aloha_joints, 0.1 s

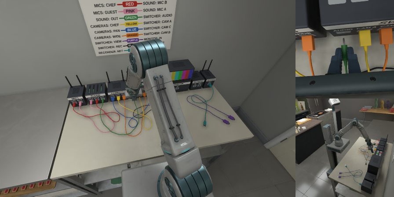R joints -13 42 -1 108 -45 8 57, 637 107 54, 44 -1 -90, -1 -100 0, 10. Torso joints 588. Base. Camera 1 135 738, 66 -13 -74, -20 -98 0
[-0.233, 0.727, -0.013, 1.879, -0.794, 0.135, 1.001, 0.09, 0.588, 0.000, 0.000, 0.000]

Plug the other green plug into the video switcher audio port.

[-0.229, 0.729, -0.010, 1.875, -0.792, 0.139, 0.998, 0.00, 0.588, 0.000, 0.000, 0.000]
